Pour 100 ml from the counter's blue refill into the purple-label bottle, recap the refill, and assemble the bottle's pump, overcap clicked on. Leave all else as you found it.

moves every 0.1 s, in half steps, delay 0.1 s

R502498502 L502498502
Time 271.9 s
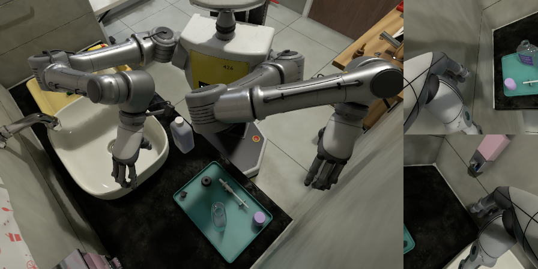C559 R449658319500600500465500406104t509490633i525612635m507613635r489613631e382626383 L565647315500600500535500594104t509510633i525388635m507387635r489387631e499616337

R502496502 L502496502
R502490502e500494498 L502490502e498496500
R502480502e500484498 L502482502e498486500
R502470502e500474498 L502472502e498476500
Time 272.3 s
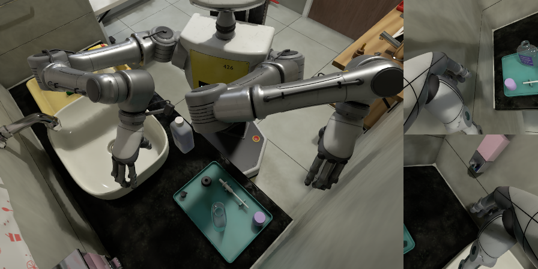C559 R449657319500600500465500406104t509490633i525612635m507613635r489613631e383625383 L565646315500600500535500594104t509510633i525388635m507387635r489387631e499616337

R502464502e500468498 L502464502e498470500
R500456502e500462498 L502456502e498464500
R500448502e500456500 L502450502e498458502
R502446502e502456498 L502448502e498456502
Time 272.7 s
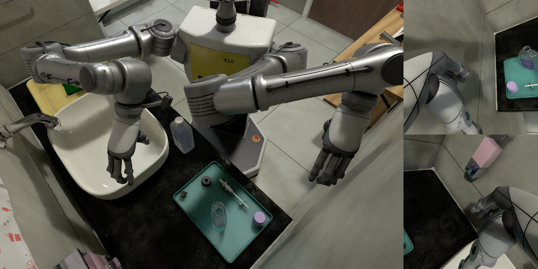C559 R448648319500600500465500406104t509490633i525612635m507613635r489613631e383615383 L565636315500600500535500594104t509510633i525388635m507387635r489387631e499606337

R502450502e502456498 L502450502e498458500
R502452500e500456498 L502452502e498460500
R502456500e500460498 L502458502e498462500
R502458502e500462498 L502458502e498464500
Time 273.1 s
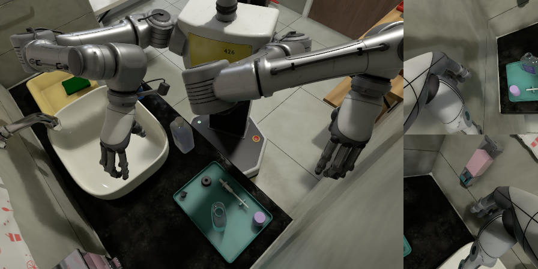C559 R448639319500600500465500406104t509490633i525612635m507613635r489613631e383608383 L565627315500600500535500594104t509510633i525388635m507387635r489387631e499598337

R502460502e500462498 L502460502e498464500
R502456502e500460498 L502456502e498464500
R502456502e500462498 L500456502e498464500
R502458502e500462498 L502458502e498464500
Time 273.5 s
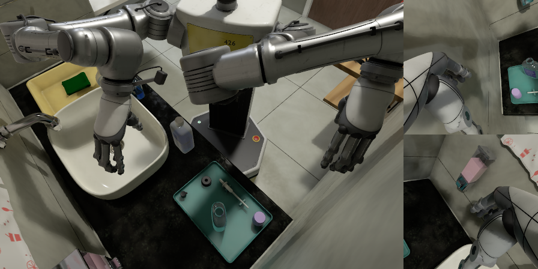C559 R449630319500600500465500406104t509490633i525612635m507613635r489613631e383599383 L565619315500600500535500594104t509510633i525388635m507387635r489387631e499590337

R502460502e500464498 L502462502e498464500
R502460502e500462498 L502460502e498464500
R502456502e500460500 L502456502e498462500
R502456502e500460500 L502456502e498464500
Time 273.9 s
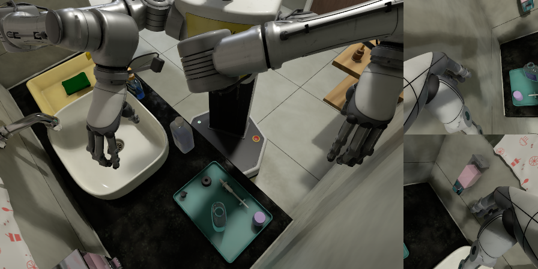C559 R449622319500600500465500406104t509490633i525612635m507613635r489613631e383591383 L565610315500600500535500594104t509510633i525388635m507387635r489387631e499581337

R502458502e500464498 L502458502e498466500
R500460502e500466498 L502460502e498466500
R500460502e500466498 L502462502e498466500
R502460502e500464498 L502462502e498466498
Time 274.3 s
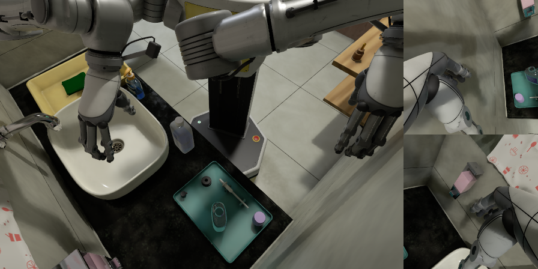C559 R448612319500600500465500406104t509490633i525612635m507613635r489613631e383580383 L565601315500600500535500594104t509510633i525388635m507387635r489387631e499571338

R502458502e500462498 L502460502e498464498
R502454502e500458498 L502456502e498460500
R502454502e500458498 L502454502e498460500
R502454502e500458498 L502454502e498460500
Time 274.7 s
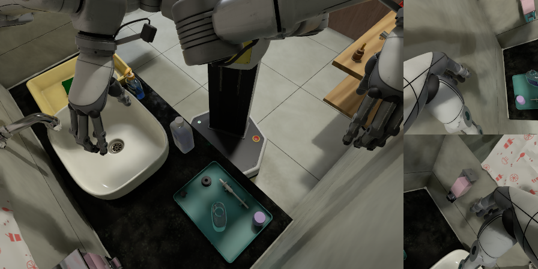C559 R448603319500600500465500406104t509490633i525612635m507613635r489613631e383571383 L565592315500600500535500594104t509510633i525388635m507387635r489387631e499562337

R502454502e500458498 L502454502e498460500
R502454502e500458498 L502454502e498460500
R502454502e500458498 L502454502e498460500
R502458504e500460498 L502460502e498464500
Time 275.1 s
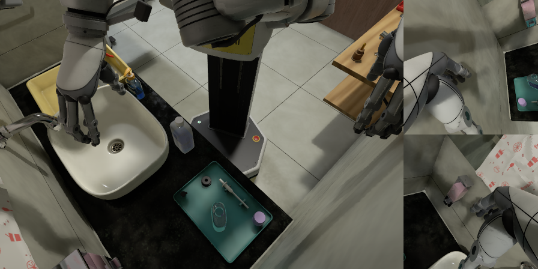C559 R448595319500600500465500406104t509490633i525612635m507613635r489613631e383564383 L565583315500600500535500594104t509510633i525388635m507387635r489387631e499554337

R502466502e498466498 L502468502e496468498
R502476502e498476498 L502476502e496478498
R502484502e500486498 L502484502
hold
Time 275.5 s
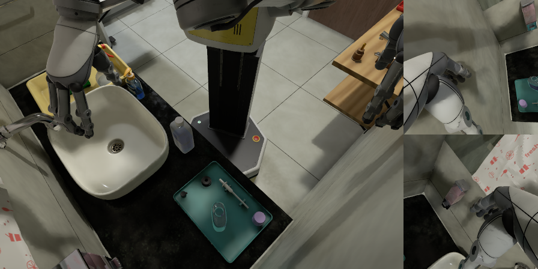C559 R448589319500600500465500406104t509490633i525612635m507613635r489613631e382556383 L565577315500600500535500594104t509510633i525388635m507387635r489387631e499546337

hold
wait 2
B499498500
B494491500
B487480500
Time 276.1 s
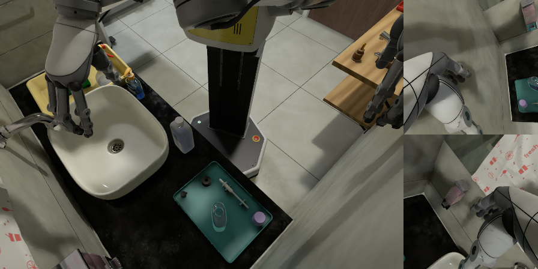C559 R448589319500600500465500406104t509490633i525612635m507613635r489613631e381556384 L565577315500600500535500594104t509510633i525388635m507387635r489387631e498546338

B478467500
B472458500
B468452500
B467450499
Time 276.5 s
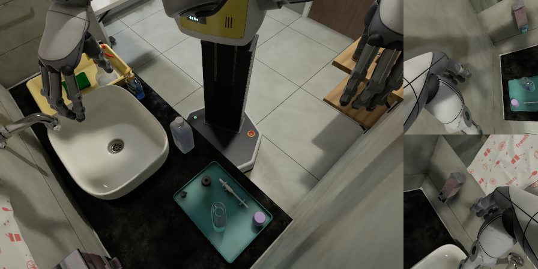C559 R438588333500600500465500406104t509490633i525612635m507613635r489613631e370555400 L555577329500600500535500594104t509510633i525388635m507387635r489387631e486546355

B469453499
B474460500
B481470500
B488482500
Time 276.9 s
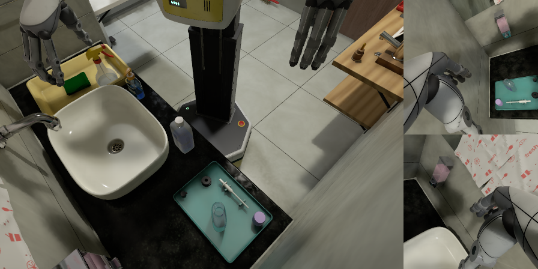C559 R424588352500600500465500406104t509490633i525612635m507613635r489613631e358556416 L541577348500600500536500593104t509510633i525388635m507387635r489387631e474546370

hold
hold
hold
hold
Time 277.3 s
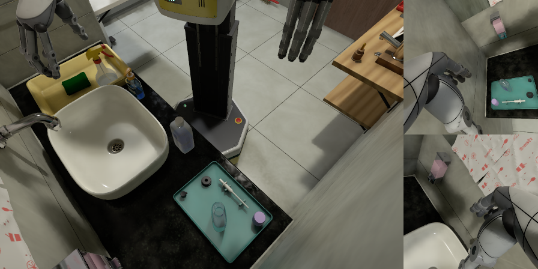C559 R423589354500600500465500406104t509490633i525612635m507613635r489613631e357556418 L540577349500600500536500593104t509510633i525388635m507387635r489387631e473546372

hold
hold
hold
hold
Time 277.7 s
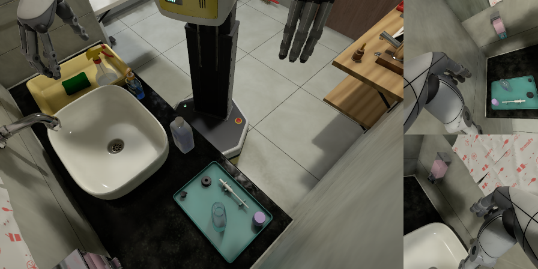C559 R423588355500600500465500406104t509490633i525612635m507613635r489613631e357555418 L539577350500600500536500593104t509510633i525388635m507387635r489387631e473546372

hold
hold
hold
Rr500499500
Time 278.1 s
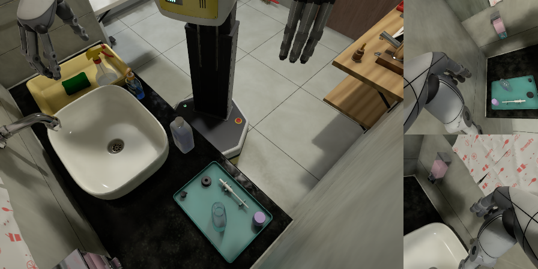C559 R423589354500600500465500406104t509490633i525612635m507613635r489613631e357556418 L540577350500600500536500593104t509510633i525388635m507387635r489387631e473546372

Rr499481501
Rr499449488
Ri501500500r500434456
Rr501453446
